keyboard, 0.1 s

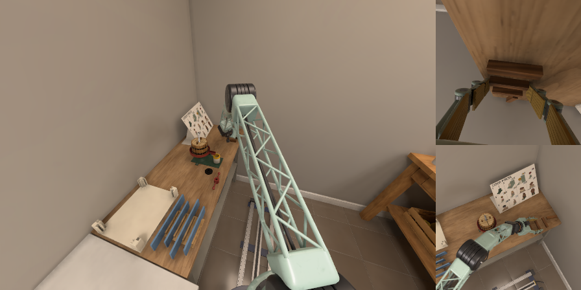R 155 753 1211, 31 61 73, -92 1 39, 94. Base. Head -20 36. Camera 1601, 0 58 81, 100 0 0

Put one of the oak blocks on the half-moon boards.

> a1 r5 x9
